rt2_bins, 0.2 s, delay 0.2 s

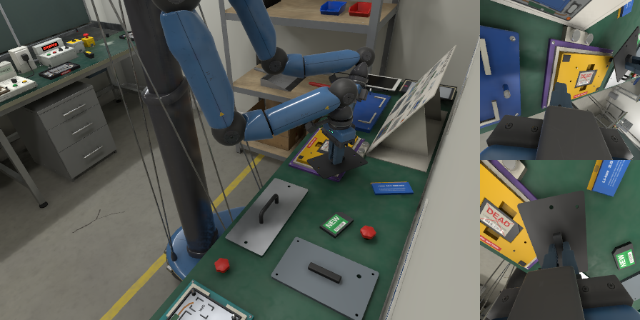R 435 -59 884, 0 1 -100, 59 -81 -1, 13. L 468 197 872, -19 -54 -82, -28 -77 57, 0. Base. Camera 400 -912 1537, -24 75 -61, 97 24 -9

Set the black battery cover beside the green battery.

0 132 103 115 128 127 99 254 128 128 128 128 128 128 254 128 128 128
